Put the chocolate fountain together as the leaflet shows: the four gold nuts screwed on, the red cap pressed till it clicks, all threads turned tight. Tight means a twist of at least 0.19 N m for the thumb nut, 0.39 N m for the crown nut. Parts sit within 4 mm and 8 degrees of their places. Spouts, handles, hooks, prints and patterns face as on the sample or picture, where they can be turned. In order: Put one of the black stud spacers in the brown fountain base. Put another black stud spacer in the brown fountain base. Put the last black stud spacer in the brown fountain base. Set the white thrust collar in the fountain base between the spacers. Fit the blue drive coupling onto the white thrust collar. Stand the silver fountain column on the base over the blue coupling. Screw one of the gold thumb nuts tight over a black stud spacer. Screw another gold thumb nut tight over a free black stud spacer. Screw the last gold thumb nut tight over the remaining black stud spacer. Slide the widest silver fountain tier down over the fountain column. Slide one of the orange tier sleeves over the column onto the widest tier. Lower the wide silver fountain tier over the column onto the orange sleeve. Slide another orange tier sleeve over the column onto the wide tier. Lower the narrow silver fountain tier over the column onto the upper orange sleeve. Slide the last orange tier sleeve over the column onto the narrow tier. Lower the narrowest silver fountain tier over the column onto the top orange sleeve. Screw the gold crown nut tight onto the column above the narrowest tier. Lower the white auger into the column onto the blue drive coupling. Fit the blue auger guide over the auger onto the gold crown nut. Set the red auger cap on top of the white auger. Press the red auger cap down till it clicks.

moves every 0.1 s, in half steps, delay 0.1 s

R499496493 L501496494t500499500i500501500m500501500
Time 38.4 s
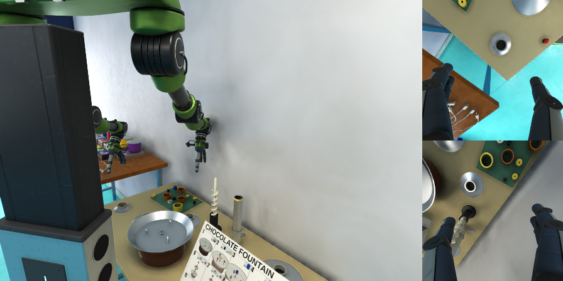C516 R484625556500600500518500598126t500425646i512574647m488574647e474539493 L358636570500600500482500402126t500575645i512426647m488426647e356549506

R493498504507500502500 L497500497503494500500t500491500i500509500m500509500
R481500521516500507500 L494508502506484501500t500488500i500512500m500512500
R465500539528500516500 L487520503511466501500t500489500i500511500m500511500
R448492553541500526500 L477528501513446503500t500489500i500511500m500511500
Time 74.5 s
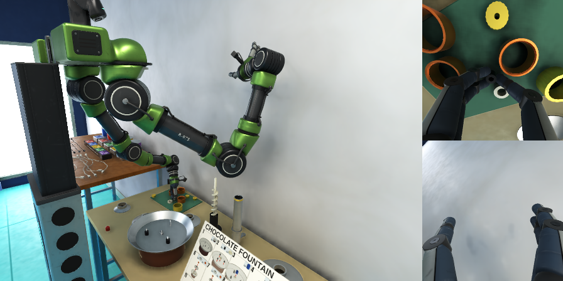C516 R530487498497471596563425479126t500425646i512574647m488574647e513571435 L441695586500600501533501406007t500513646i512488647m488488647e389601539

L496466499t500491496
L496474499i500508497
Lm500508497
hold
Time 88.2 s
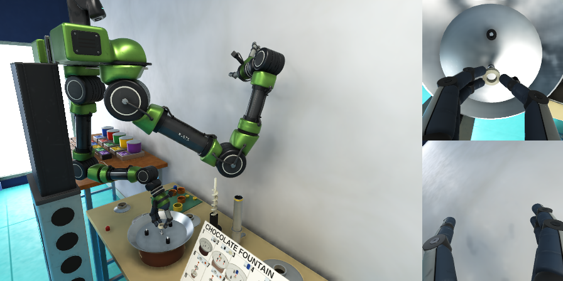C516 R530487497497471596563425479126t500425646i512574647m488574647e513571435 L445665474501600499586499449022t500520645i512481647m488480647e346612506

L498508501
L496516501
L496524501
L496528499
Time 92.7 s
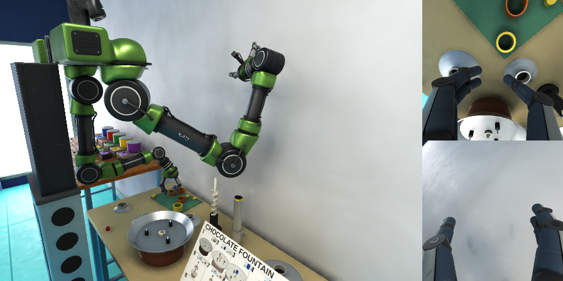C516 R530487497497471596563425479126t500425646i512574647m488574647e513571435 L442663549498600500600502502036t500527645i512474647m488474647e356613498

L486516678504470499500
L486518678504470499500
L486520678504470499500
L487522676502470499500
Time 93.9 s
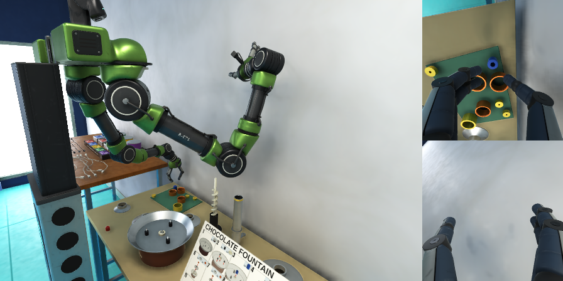C516 R530487498497471596563425479126t500425646i512574647m488574647e513571435 L437680621500600500588500547036t500527645i512474647m488474647e382603539

L500512502
hold
L500500498502500500500
hold
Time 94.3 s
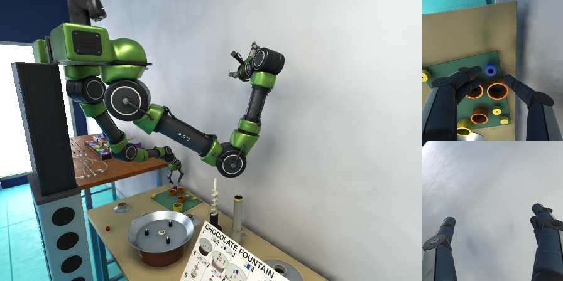C516 R530487498497471596563425479126t500425646i512574647m488574647e513571435 L437684622500600500587500549036t500527645i512474647m488474647e382602541

hold
hold
L497510497t500499500i500502500m500501500
L495522495t500495499i500505499m500504499
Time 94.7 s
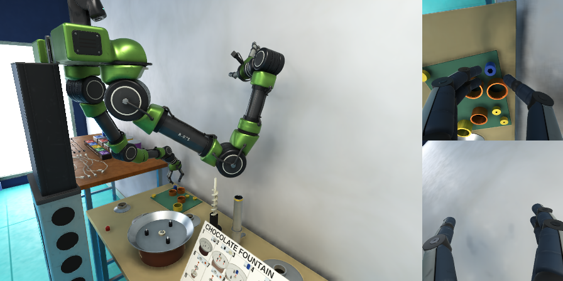C516 R530487498497471596563425479126t500425646i512574647m488574647e513571435 L437684622500600500587500549036t500527645i512474647m488474647e382602541

L496538493t500499500i500502500m500501500
L497544495t500495499i500504499m500504499
L499544498t500499500i500502500m500502500
L498534500t500497499i500503499
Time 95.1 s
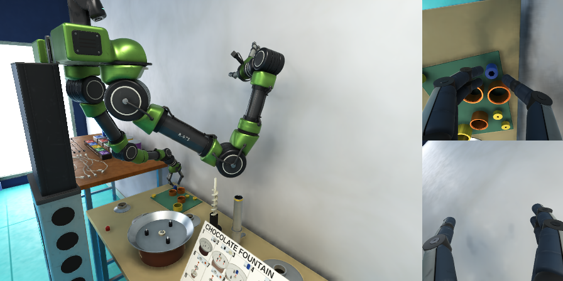C516 R530487498497471596563425479126t500425646i512574647m488574647e513571435 L437689622500600500587500549031t500524645i512477647m488476646e383602542

L499522498t500500501i500501500
Lt500497500i500502500m500502500
Lt500502501i500499501m500500501
Lt500501500
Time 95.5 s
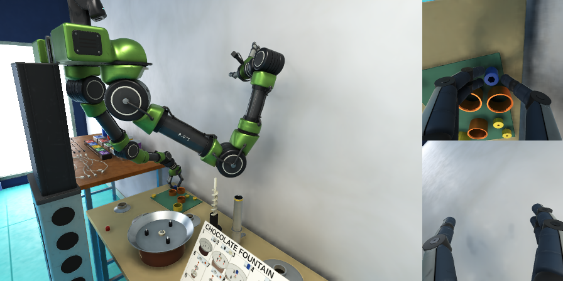C516 R530487498497471596563425479126t500425646i512574647m488574647e513571435 L437693622500600500587500549027t500522645i512479646m488478646e384600544

hold
hold
Lm500501499
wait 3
Lt500496500i500506499m500504500
L500500500
Lt500496500
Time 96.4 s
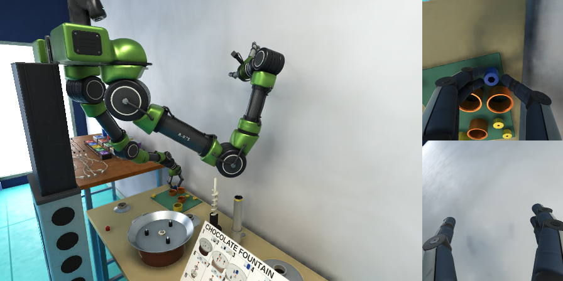C516 R530487498497471596563425479126t500425646i512574647m488574647e513571435 L437693622500600501587500549027t500523645i512479647m488479646e384600544

L500500500t500496500i500505500m500504500
Lt500496500i500499500m500504500
L499496498t500501500m500504500
L499488498t500499500i500501500m500499500
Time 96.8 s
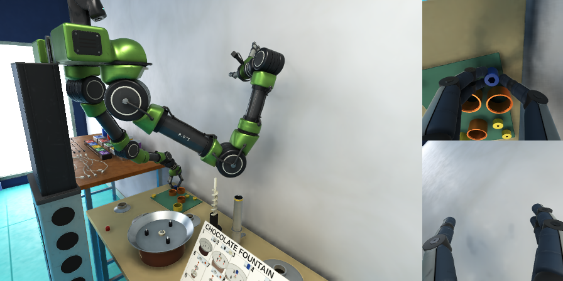C516 R530487498497471596563425479126t500425646i512574647m488574647e513571435 L437694622500600501587500549018t500519645i512483647m488483646e385600544

L497478497t500496499i500505499m500502499
L498470500t500491497i500507498m500504498
L496468499t500495498i500504499m500503499
L497476497t500495498i500505499m500504499
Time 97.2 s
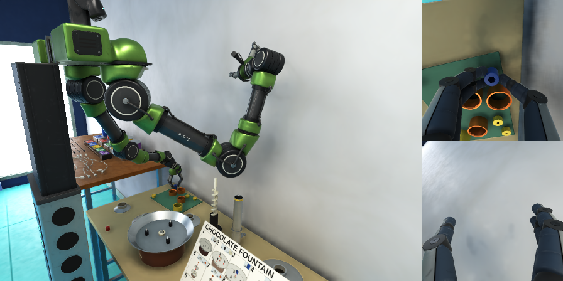C516 R530487498497471596563425479126t500425646i512574647m488574647e513571435 L437691622500600501587500549017t500518645i512483647m488484646e384601543

L497484497t500495498i500506498m500505499
Lt500494498i500507498
Lt500493498
Li500507498m500505498
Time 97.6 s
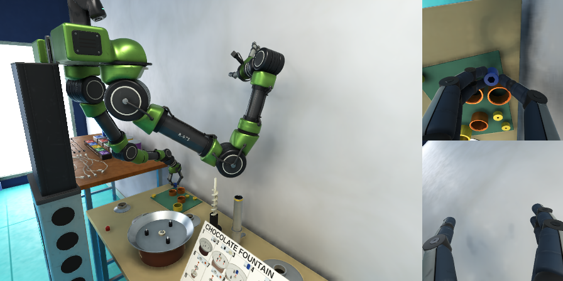C516 R530487498497471596563425479126t500425646i512574647m488574647e513571435 L437688621500600501587500549016t500517645i512483647m488485646e383602541

hold
L499496498i500508497
L499484496498504500500t500492497
L501468488498510501500m500505498
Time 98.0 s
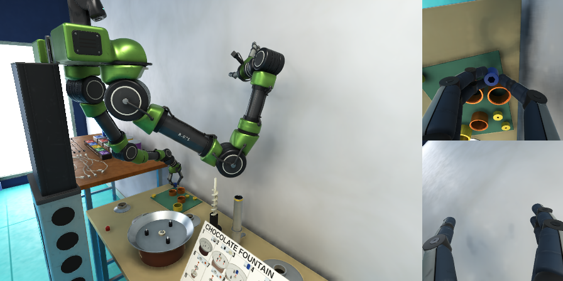C516 R530487498497471596563425479126t500425646i512574647m488574647e513571435 L437688622500600501587500549016t500517645i512483647m488485646e383602541

L502448467497524503500
L502432439495536505500
L505426401495546505500i500508497m500506498
L508428370495552505500t500491497i500509497
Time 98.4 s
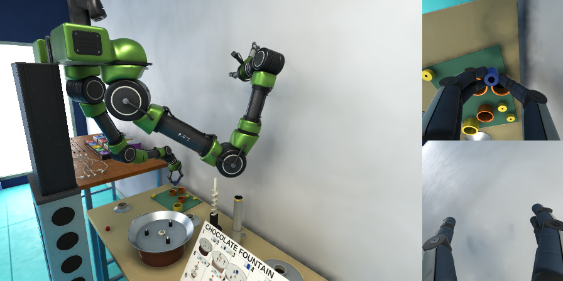C516 R530487498497471596563425479126t500425646i512574647m488574647e513571435 L437682618499600499592502540015t500517645i512484646m488485646e381604537

L510436348495554503500
L508444337495554503500
L509452332496554501500
L510456330498552501500
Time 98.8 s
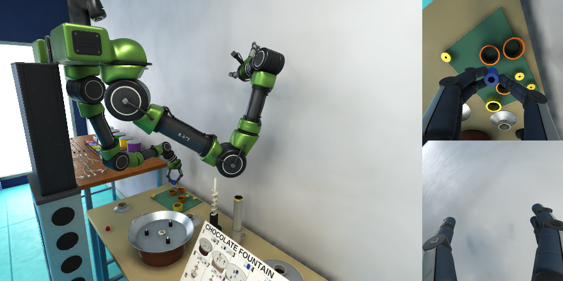C516 R530487498497471596563425479126t500425646i512574647m488574647e513571435 L439671597496600498599504514015t500517645i512484646m488485646e376610523

L510460330498550501500
L508462329498550501500
L508464329496550501500
L506464329496550501500
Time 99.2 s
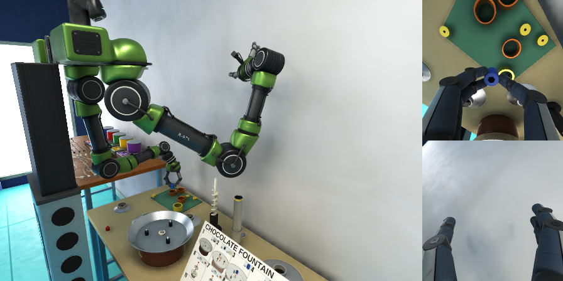C516 R530487498497471596563425479126t500425646i512574647m488574647e513571435 L441665570495600499599505486015t500517645i512484646m488485646e368613509

L506466329496550501500
L506466329496550499500
L506468329496550499500
L506468327496550499500
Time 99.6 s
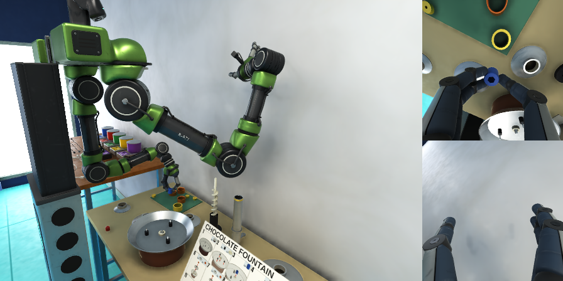C516 R530487497497471596563425479126t500425646i512574647m488574647e513571435 L442659544494600500592506460015t500517645i512484646m488485646e360613501

L506468327496552499500
L506470327497552497500
L505472326497554497500
L505476326497554497500
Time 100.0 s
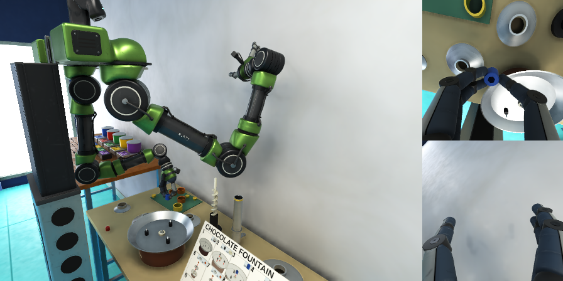C516 R530487497497471596563425479126t500425646i512574647m488574647e513571435 L443654518494600501577505437015t500517645i512484646m488485646e353613499

L503482326495556497500
L502492328497558497500
L502516344497562497500
L501540367499560498500
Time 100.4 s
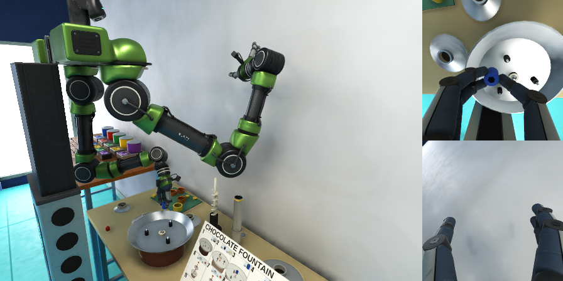C516 R530487497497471596563425479126t500425646i512574647m488574647e513571435 L444651491496600501555504417015t500517645i512484646m488485646e352613501

L501556408499546498500
L500558447
L499544477
hold
